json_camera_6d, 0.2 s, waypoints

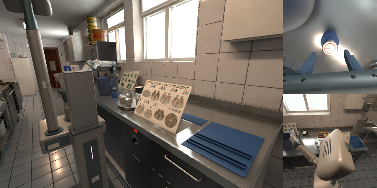R -323 -117 1549, 3 97 23, 98 2 -20, 66. Base. Camera 429, -3 -97 -25
{"arm": {"position": [-0.323, -0.117, 1.549], "rotation": [0.201, -0.232, 0.952, 0.979, 0.021, -0.201], "gripper": 0.066}, "base": [0.000, 0.000, 0.000]}

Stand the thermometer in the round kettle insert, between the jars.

{"arm": {"position": [-0.322, -0.110, 1.554], "rotation": [0.204, -0.242, 0.949, 0.979, 0.024, -0.204], "gripper": 0.066}, "base": [0.000, 0.000, 0.001]}
